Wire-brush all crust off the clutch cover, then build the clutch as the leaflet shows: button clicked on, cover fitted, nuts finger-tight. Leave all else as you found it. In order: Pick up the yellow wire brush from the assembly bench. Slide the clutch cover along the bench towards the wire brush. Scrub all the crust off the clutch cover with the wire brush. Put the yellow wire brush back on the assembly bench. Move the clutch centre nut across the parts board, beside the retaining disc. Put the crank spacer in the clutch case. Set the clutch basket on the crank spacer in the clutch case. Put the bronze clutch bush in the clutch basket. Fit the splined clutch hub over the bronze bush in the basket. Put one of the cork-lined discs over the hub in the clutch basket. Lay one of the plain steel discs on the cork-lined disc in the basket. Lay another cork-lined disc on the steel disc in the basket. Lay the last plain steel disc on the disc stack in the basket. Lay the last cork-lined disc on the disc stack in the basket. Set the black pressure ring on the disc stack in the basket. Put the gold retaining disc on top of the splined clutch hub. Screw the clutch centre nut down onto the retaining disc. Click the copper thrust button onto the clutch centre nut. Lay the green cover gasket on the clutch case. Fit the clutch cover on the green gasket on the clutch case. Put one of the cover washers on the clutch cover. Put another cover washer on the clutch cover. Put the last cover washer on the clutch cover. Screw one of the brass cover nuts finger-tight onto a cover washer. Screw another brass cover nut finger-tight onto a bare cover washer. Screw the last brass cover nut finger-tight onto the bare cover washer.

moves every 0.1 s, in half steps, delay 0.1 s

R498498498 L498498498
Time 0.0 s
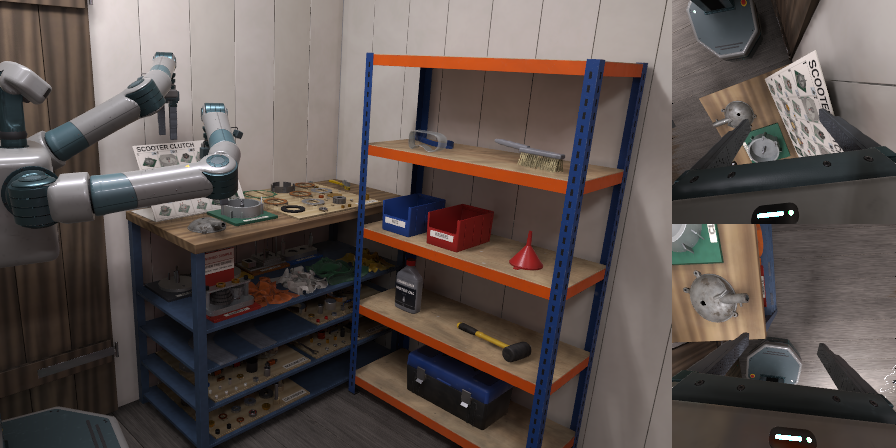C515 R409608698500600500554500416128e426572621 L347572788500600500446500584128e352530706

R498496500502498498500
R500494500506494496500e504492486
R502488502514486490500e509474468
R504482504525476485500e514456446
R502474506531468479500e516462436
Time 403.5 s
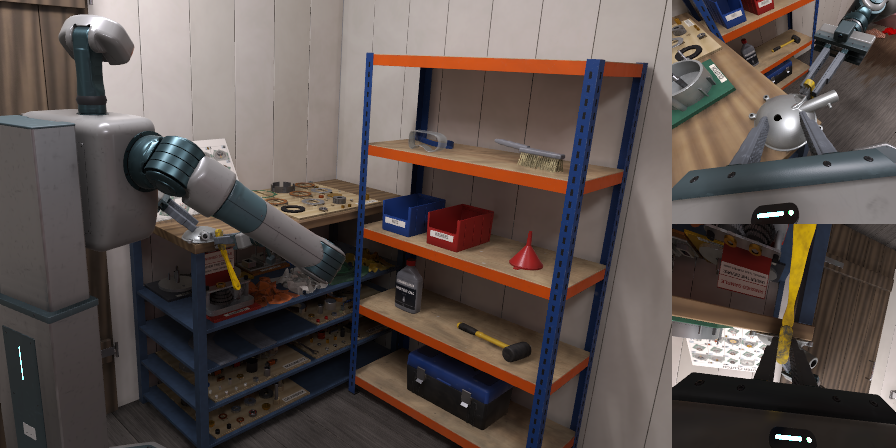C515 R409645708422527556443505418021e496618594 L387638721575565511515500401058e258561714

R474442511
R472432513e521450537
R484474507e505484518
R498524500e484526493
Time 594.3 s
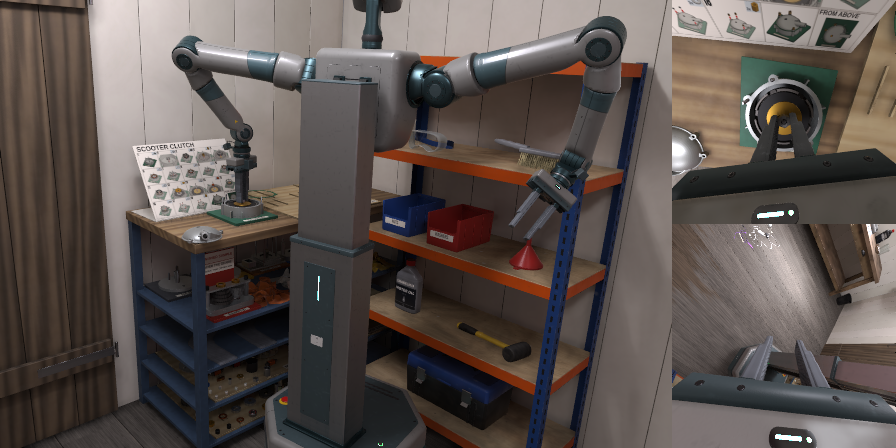C515 R630604624439571465422440516042e662479616 L415633792500600500560500580021e376496761

L498500500500640502500
L500500500500640502500
L500500500500638500500
L500500500500638500500
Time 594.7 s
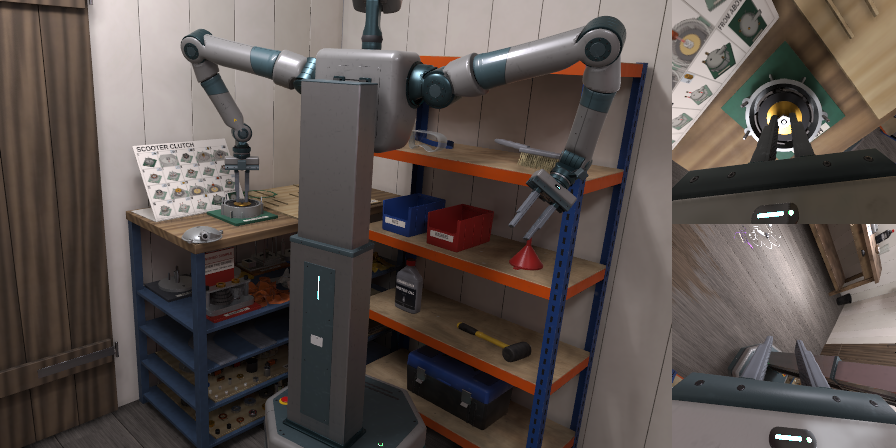C515 R630604624439571465422440516042e661479616 L415633792500600500600500505021e380490776

L500500500500638500500
L500500498500638500500
L500500498500636500500e528488557
L500500498500636500500
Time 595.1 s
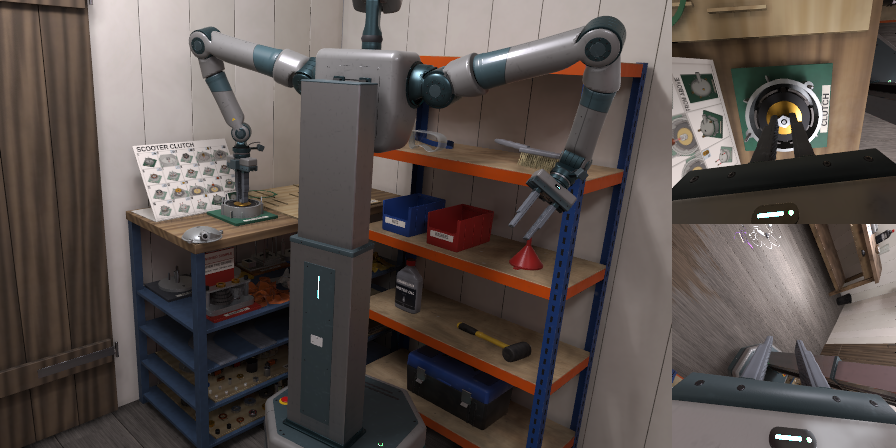C515 R630604624439571465422440516042e661479616 L415633792500600500568500426021e385486786

L500500498500634500500
L500500498500632500500
L500500498500630500500
L500500498500630500500
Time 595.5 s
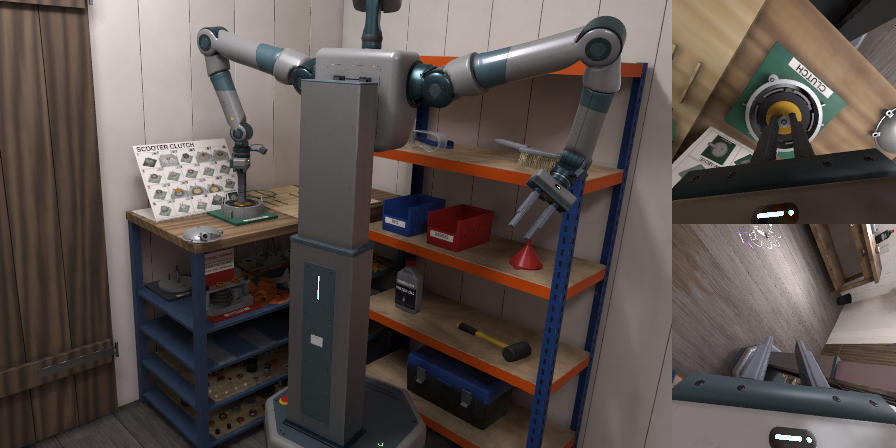C515 R630604624439571465422440516042e662479616 L415633792500600500489500401021e390484796

L500500498500630500500
L500500498500632500500
L500500498500632500500
L500500498500632500500
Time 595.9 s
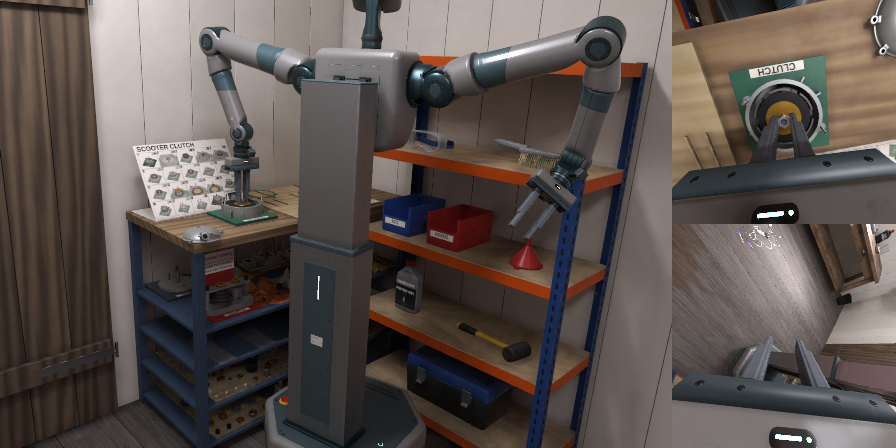C515 R630604624439571465422440516042e662479616 L415633792500600500419500441021e391484798

L500500498500630500500
L498500498500630500500
L498500498500606500500
L498500498500562500500
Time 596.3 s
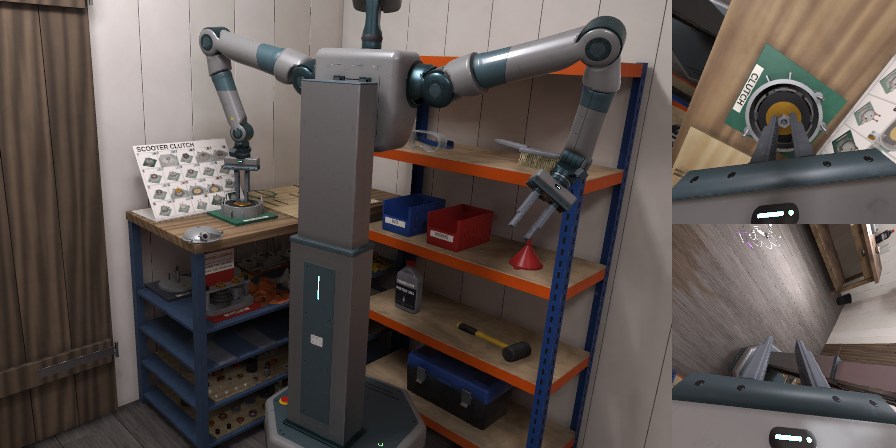C515 R630604624439571465422440516042e662479616 L415633792500600500402500518021e391484798

L498500498500524500500
hold
hold
hold
L500500498500500500515
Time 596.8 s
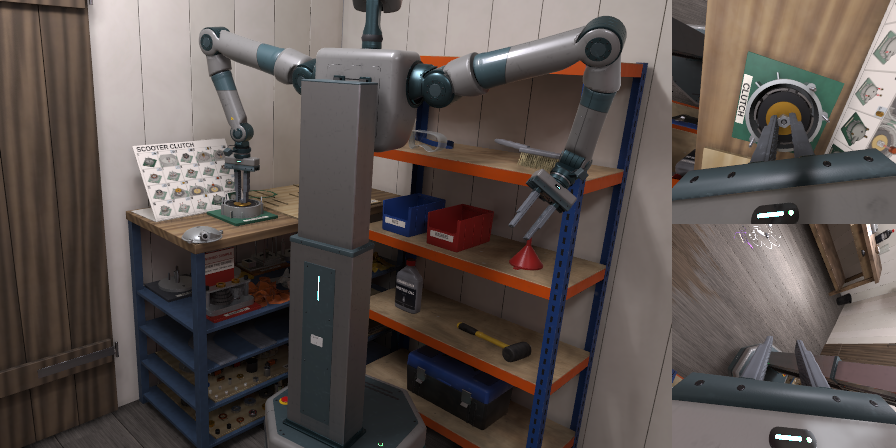C515 R630604624439571465422440516042e662479616 L415633792500600500407500536021e391484798

L500500498500500500510
hold
hold
L498498500500474500500
